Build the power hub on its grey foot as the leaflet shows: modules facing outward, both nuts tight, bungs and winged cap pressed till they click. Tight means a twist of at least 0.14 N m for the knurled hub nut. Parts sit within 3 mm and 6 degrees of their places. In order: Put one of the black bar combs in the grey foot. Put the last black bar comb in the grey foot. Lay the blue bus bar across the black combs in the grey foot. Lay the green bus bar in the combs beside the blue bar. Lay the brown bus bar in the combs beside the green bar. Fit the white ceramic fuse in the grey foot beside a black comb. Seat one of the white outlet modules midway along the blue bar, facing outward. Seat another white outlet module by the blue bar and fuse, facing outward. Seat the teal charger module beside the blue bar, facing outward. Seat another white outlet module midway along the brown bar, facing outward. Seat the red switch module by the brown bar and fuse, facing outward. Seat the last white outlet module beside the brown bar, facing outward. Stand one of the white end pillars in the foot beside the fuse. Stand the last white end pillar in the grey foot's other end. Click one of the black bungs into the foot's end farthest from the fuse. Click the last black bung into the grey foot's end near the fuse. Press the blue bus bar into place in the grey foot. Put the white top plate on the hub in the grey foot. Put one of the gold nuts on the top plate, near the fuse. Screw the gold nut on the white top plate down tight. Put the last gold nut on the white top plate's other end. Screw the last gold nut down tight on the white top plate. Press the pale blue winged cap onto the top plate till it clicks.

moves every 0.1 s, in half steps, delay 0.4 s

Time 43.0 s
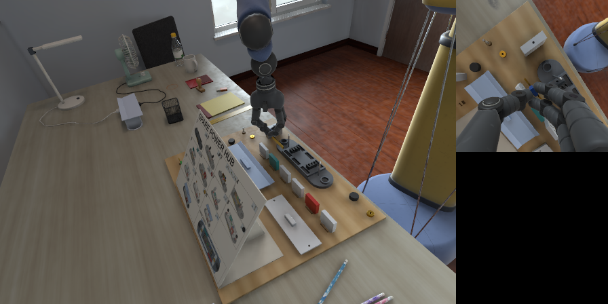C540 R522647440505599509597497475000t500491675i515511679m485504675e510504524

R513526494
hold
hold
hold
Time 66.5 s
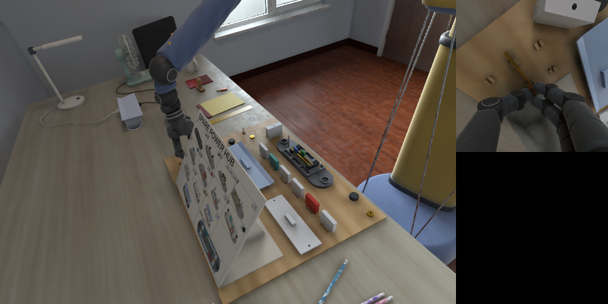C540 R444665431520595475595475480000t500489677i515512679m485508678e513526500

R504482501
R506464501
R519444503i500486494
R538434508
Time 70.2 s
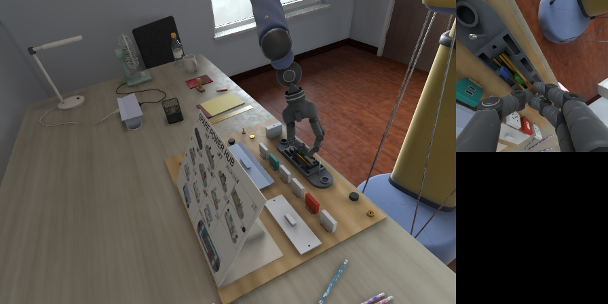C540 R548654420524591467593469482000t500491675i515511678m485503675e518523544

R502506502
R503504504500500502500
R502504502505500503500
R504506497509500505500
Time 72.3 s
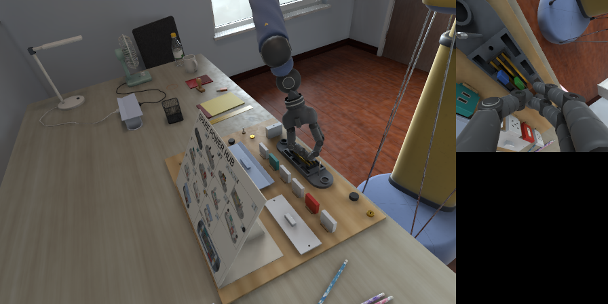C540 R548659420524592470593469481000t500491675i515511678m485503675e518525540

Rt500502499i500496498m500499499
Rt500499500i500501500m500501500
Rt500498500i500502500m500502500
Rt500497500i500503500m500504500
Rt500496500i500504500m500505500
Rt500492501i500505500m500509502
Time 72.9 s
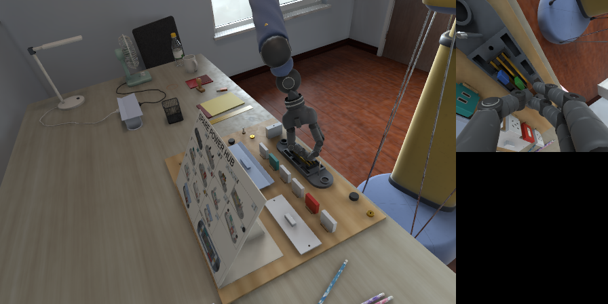C540 R548659420524592470593469481000t500490676i515512678m485504675e518525540

Rt500491501i500503499m500509502
Rt500491502i500501500m500507502
Rt500496501m500504501
R502496500
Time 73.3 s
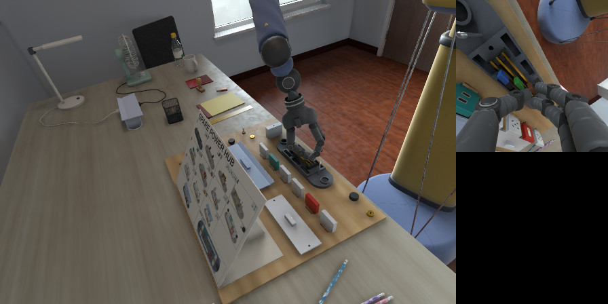C540 R548659420524592470593469481004t500487675i515516678m485509676e518525540

R502480500m500502501
R498460502500498502500t500498502
R488440514501490504500t500500501
R473434531503480508500t500502500e493448521
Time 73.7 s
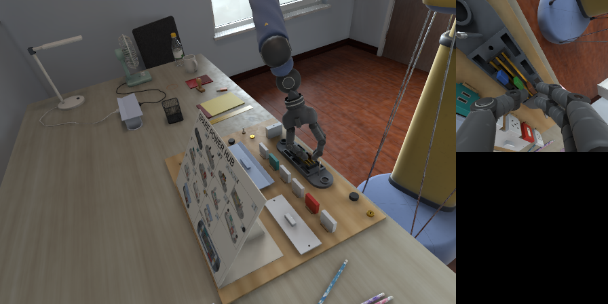C540 R548659420524592470593469481013t500481676i515517678m485516678e518525541

R446450557504470514500
R427474577505464515500
R417494590505460517500
R417502590503458518500e508470539
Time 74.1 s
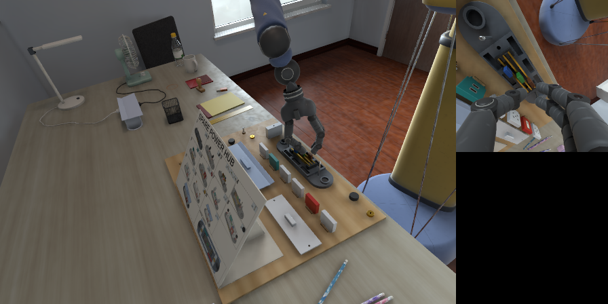C540 R544649423523593472595472487015t500480677i515517678m485517678e517519544

R416508593503458518500e511474541
R419510588501460518500e513478542
R417512590499460520500e518482552
R417510590497460521500e521484553
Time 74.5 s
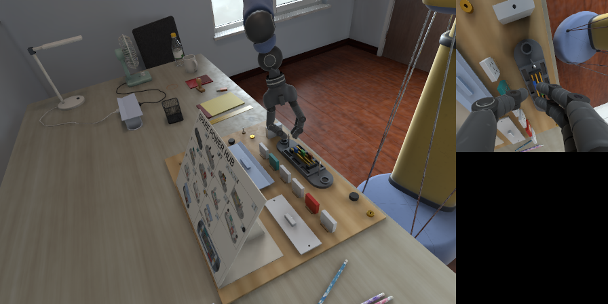C540 R528647441519596480598484514014t500481677i515517678m485517678e519511554

R418510592497460519500e523488553
R418512592495460517500e522490549
R419516588495462517500e521490545
R428522579492468515500
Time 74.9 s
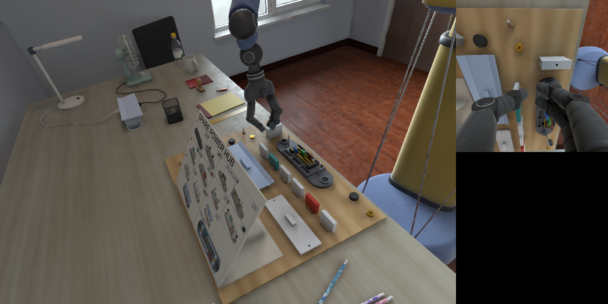C540 R510649460512598483591497542014t500481677i515517678m485517678e522506564

R452530552496480511500
R476536528499490506500
R495524507
hold
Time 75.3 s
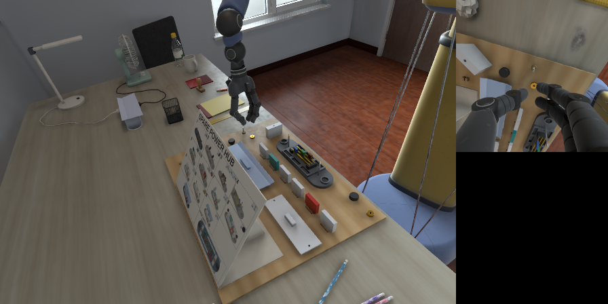C540 R493653477506598480576508564014t500481677i515517678m485517678e527504574

R504496499498500502500
hold
hold
hold
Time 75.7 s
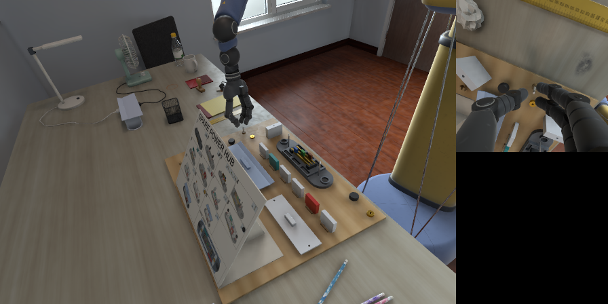C540 R489659481505598480573510568014t500481677i515517678m485517678e527506574

hold
R505510495t500498500i500502500m500503500
R507522495
R506532497
R504530499
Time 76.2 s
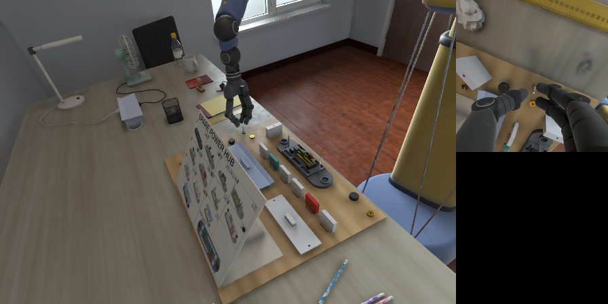C540 R489659481504598479573511568014t500481677i515517678m485517678e527506575

R502516500
R504504499
hold
hold
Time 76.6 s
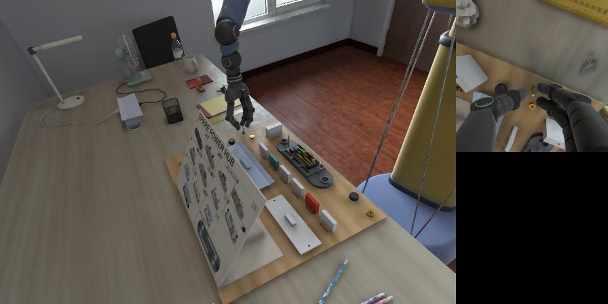C540 R490664481504598480573511568018t500479677i515519678m485520678e526509572

hold
R502496500t500507499i500503499m500496500
Rt500510497i500504500m500492498
Rt500510496i500505500m500492497
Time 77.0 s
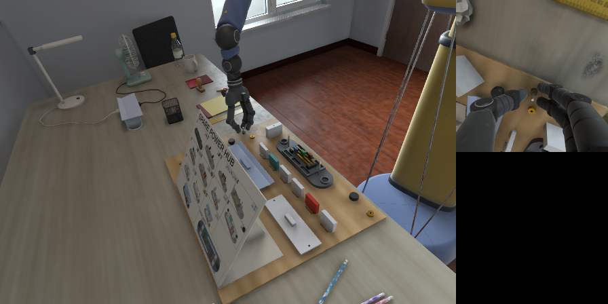C540 R490666481504598479573511568018t500479677i515519678m485520678e526509572

Rt500510496i500506500m500492497
Rt500508497i500505500m500493497
Rt500507498i500506501m500493497
Rt500506499i500506501m500493497
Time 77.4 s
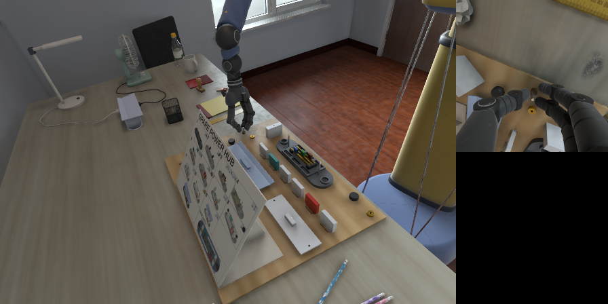C540 R490666481504598479573511568007t500488674i515523678m485513677e526509572

Rt500506499i500506501
Rt500507498i500505500
Rt500508497i500505500
Rt500510495i500505500
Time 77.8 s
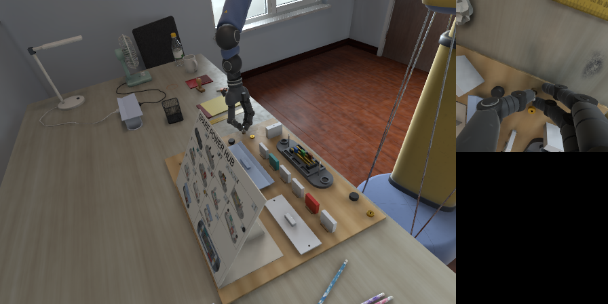C540 R490666481504598479573511568005t500494673i515530679m485512676e526509572

hold
R502494500
R502482502
R505466503
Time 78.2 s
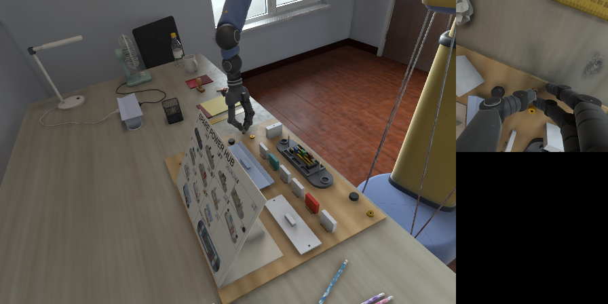C540 R490666481504598479573511568006t500496673i515536679m485513676e526509572

R515446508
R533434517502498500500t500499500i500505500e516470536
R561430529502496500500e529466556
R590438542502494500500i500505500e542468572
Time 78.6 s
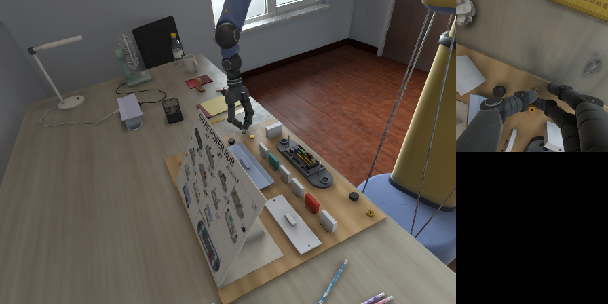C540 R490663481504598479573511568000t500501670i515537679m485508674e527508573

R606452554500494500500i500505500
R614464556500494500500i500505500
R618472556500494498500i500505500
R617472550500494498500i500505499
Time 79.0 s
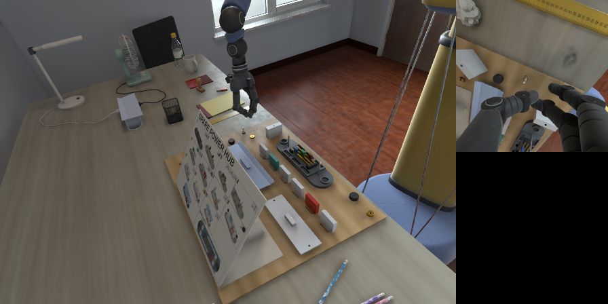C540 R501650487504598480571511569002t500500670i515542679m485508674e533501585

R620468537500494498500i500504499
R618462517502494498500
R599456474502494498500
R574452431500494498500i500501500
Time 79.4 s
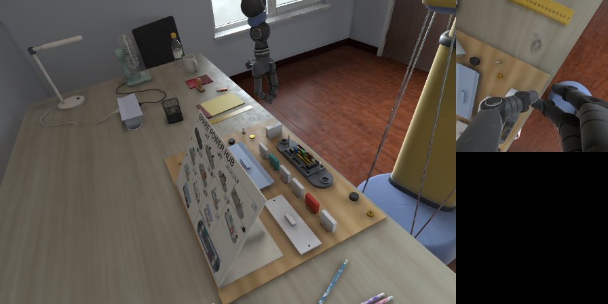C540 R525644498504598480568512572005t500500670i515548679m485508674e546498602

R534456397500494498500e441508437
R503462380500494498500e423508409
R480470374502494500500e414506394
R470478377502494500500e422510391
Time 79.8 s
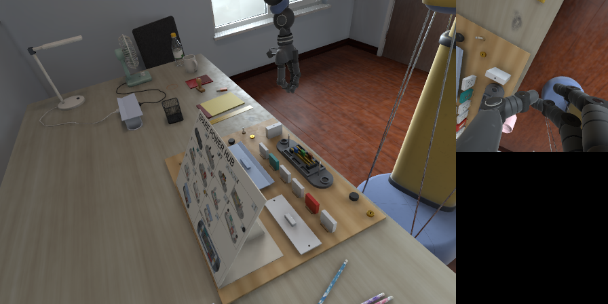C540 R545635494505598480565512575006t500500670i515550678m485508674e549497605

R466492378500494500500e427508388
R467512382
R469544396500496500500
R476576415500494500500
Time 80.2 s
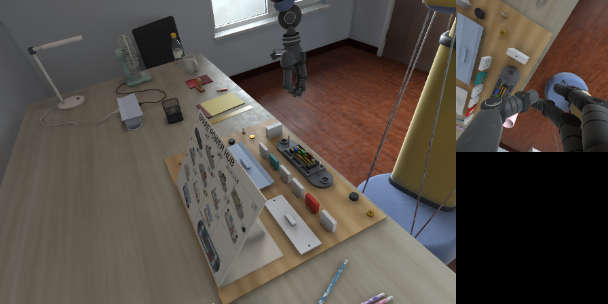C540 R542629469506598481562511578006t500500670i515550678m485508674e532499584

R485600444498494502500
R493606471498496502500e487552445
R498590490e495542466
R502564498
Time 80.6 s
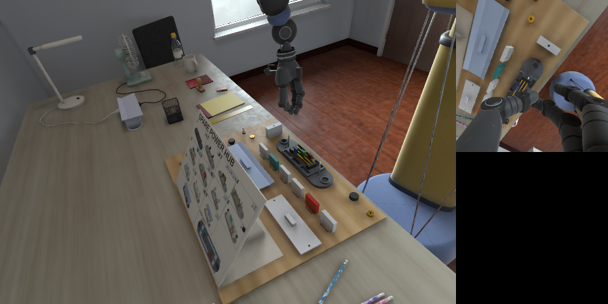C540 R535638448508598482559510580006t500500670i515550678m485508674e520504559

R502532502498500502500
R505510503
hold
hold
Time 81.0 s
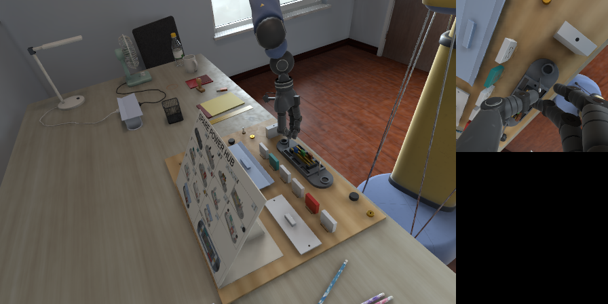C540 R534657443508598482558510581006t500500670i515550678m485508674e517513549

hold
hold
hold
R502484500t500479506i500492500m500512504
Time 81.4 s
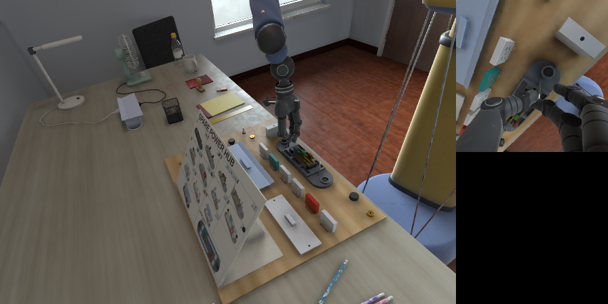C540 R534658443508598482557511581006t500500670i515550678m485508674e518514550

R502470500t500478506i500488500m500513504
R502460500i500488500
R501460504i500488500
R479464520500502500500i500488500m500501500
R456470540500506500500i500488500
R433484560500510500500i500488500e519476558
R417498574500512500500t500502499i500499499m500498499e521478557
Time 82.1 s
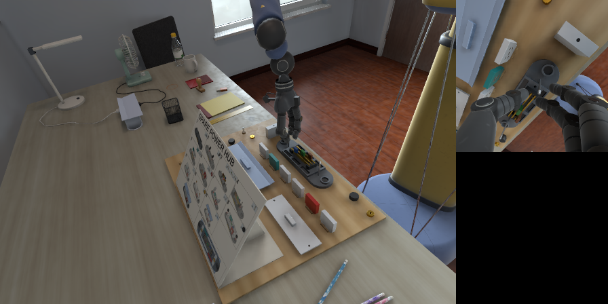C540 R534653443507598482557511581027t500480676i515539678m485520678e518511552

R412508579500512498500t500509497i500497498m500493498
R411508577500512500500t500500501i500499500m500499500
R411508577500512500500t500504499i500493499m500497499
R411508577500514500500t500496502i500499501m500504501
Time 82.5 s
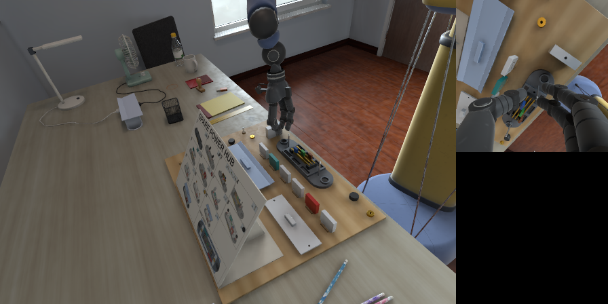C540 R523648453506598481562511578021t500479676i515524678m485520678e522506563

R415514577500514502500m500503501e515496528
R426520567500510502500t500496501i500499501
R448530545500506502500
R477534520
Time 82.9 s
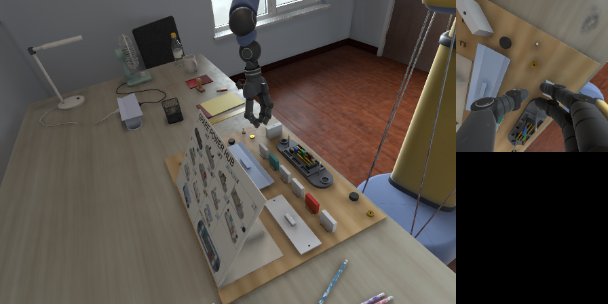C540 R504651469506598480568511572014t500483675i515521677m485516677e527505573

R497522505500502502500
R502506502i500499500
hold
hold
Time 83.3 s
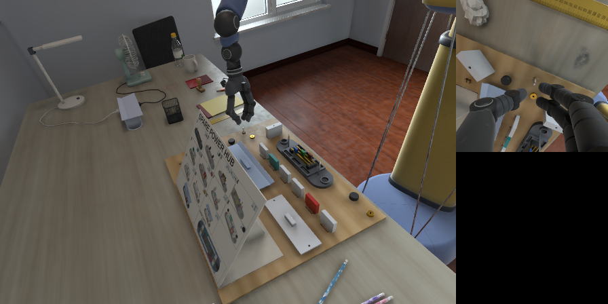C540 R490657480505598480573511568019t500479676i515521678m485519678e527506575

hold
hold
hold
R502510498
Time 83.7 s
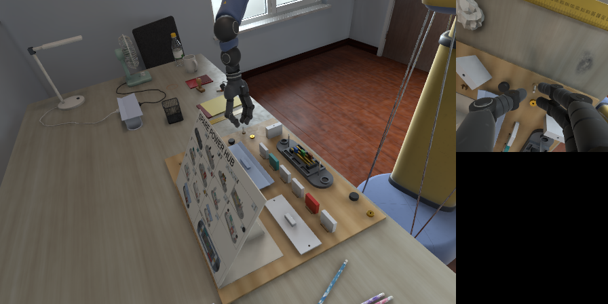C540 R490659481504598480573511567018t500479676i515520678m485519678e528506575

R501524496
R503532495
R502528498
R502518500
